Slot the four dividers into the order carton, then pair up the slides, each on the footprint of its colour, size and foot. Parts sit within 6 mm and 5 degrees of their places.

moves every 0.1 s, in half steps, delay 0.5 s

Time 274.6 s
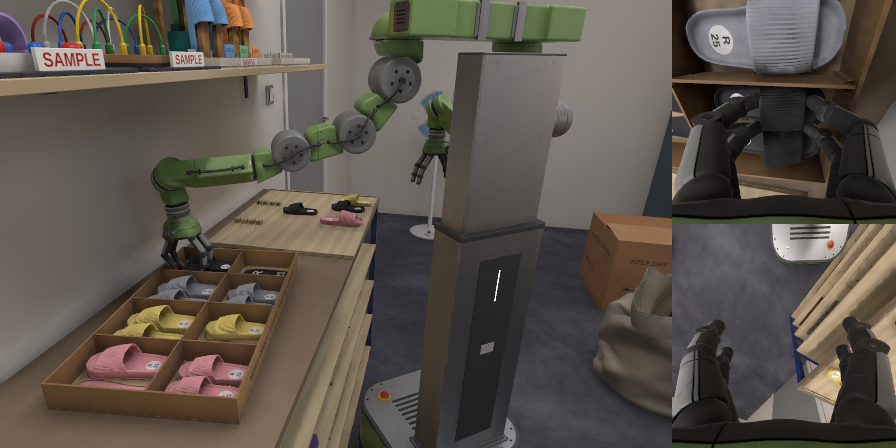C521 R590607641500600500409500459126t518426647i518574647m482574647r482426647e629572581 L404637511510599499401510509047t518532646i518469646m482467647r482532647e472560528

Lt500502500i500498500m500498500r500502500
Lt500502500i500497500m500497500r500503500
Lt500503500i500496500m500497500r500503500
Li500497500
Li500497500r500502500
L504494498t500501500
L504484499
L502468500
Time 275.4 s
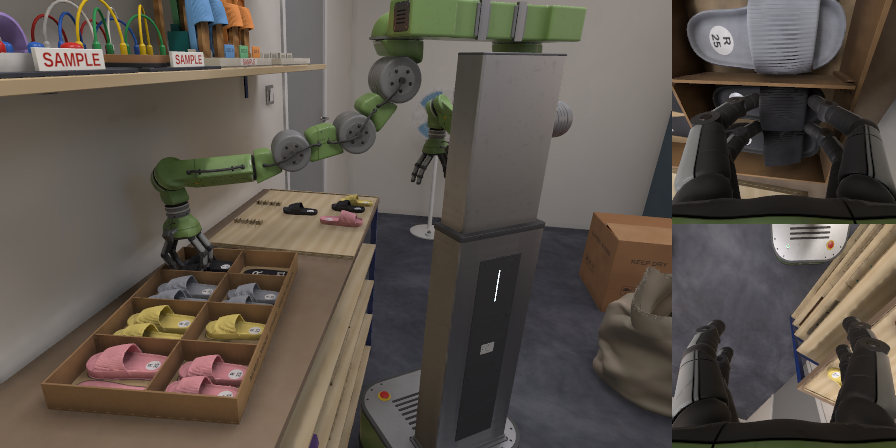C521 R590607641500600500409500459126t518426647i518574647m482574647r482426647e629572581 L404636510510599499401510509051t518534646i518467646m482465647r482535647e472560528

L502454500
L504448501
L507448507
L513458525
L522474550500500500500
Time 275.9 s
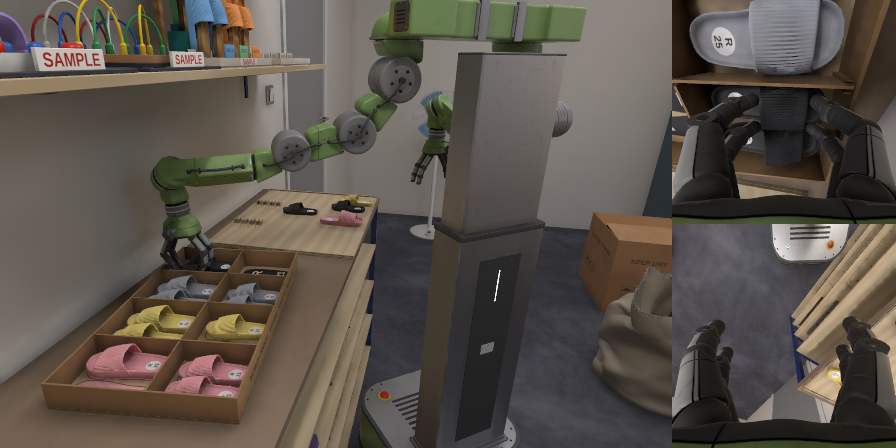C521 R590607641500600500409500459126t518426647i518574647m482574647r482426647e629572581 L404635510510599499401510509056t518536646i518464646m482464647r482537647e472560528

L534490580500502502500
R502500500 L545496603
L551498616500502502500
L552498620
L552500620502502500500
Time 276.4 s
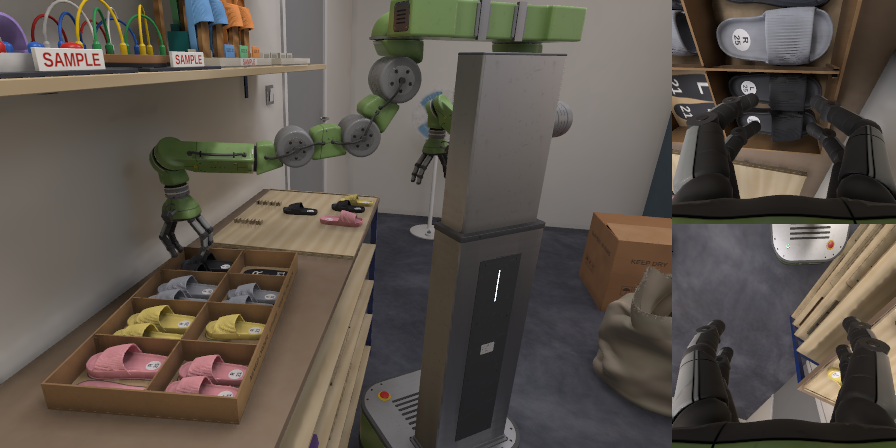C521 R590607641500600500409500459126t518426647i518574647m482574647r482426647e629572581 L405623514510600499401510509057t518536646i518464646m482464647r482537647e476558531

L552500620502504502500
L552500620
L551500618502502502500
L552500620502502502500
L554500620
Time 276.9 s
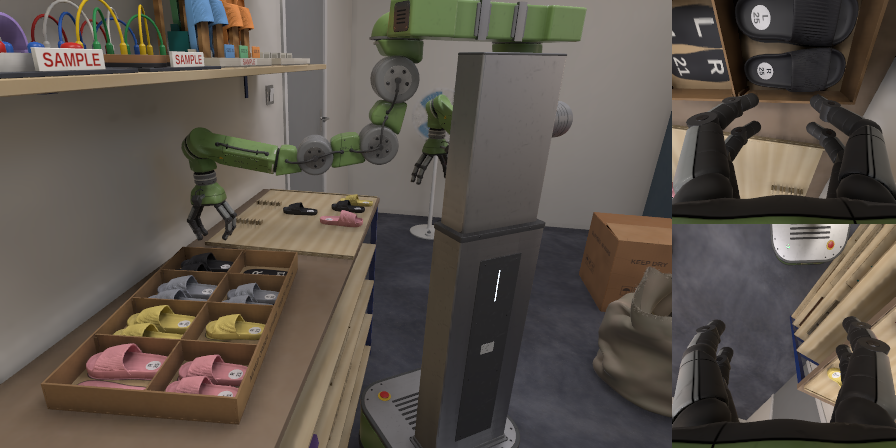C521 R590607642500600500409500459126t518426647i518574647m482574647r482426647e629572581 L417622542507600498401507511057t518536646i518464646m482464647r482537647e490567544

L554498620502502502500
L552498620502504502500
L552498620502504502500
L552498620
L551500618502502502500
